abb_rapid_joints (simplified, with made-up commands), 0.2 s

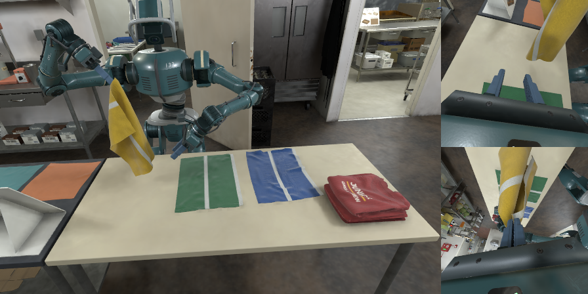R joints 96 36 -51 91 112 -99 -46, 446 -98 1272, 7 59 -81, -91 -29 -29, 2. L joints 74 45 -74 87 115 -62 -58, 525 101 1006, 4 -74 -68, -100 -2 -4, 41. Torso joints 418. Base. Camera 1327 273 1524, -85 0 -53, 3 100 -5
T_ROB_R: MoveAbsJ [96.4,36.2,-50.6,91.3,111.8,-98.6,-45.9], v10, fine, tool0;
T_ROB_R: g_MoveTo 1.9;
T_ROB_L: MoveAbsJ [73.6,44.8,-74.0,87.3,115.2,-62.3,-57.9], v10, fine, tool0;
T_ROB_L: g_MoveTo 40.5;
Set_torso [417.9];
Set_base [0.0,0.0,0.0];

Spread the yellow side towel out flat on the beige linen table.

T_ROB_R: MoveAbsJ [96.1,34.4,-50.1,88.2,113.7,-101.5,-52.2], v80, fine, tool0;
T_ROB_R: g_MoveTo 0.0;
T_ROB_L: MoveAbsJ [70.6,44.9,-71.4,86.9,119.1,-61.0,-61.0], v60, fine, tool0;
Set_base [0.0,0.2,0.0];
